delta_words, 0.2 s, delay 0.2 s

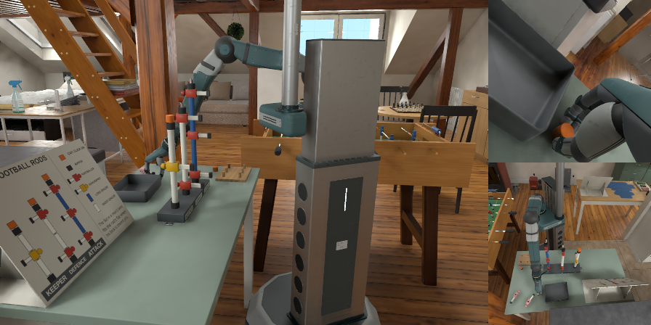R -368 485 1421, 0 100 0, -99 0 14, 16, tips 15 31 124, 21 61 126, 4 61 125. Base. Camera 504, 0 28 96, 100 0 0

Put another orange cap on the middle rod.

R up 25 away 3 tipaway 0 close 15t501515496i499490497m501494498 B500500500
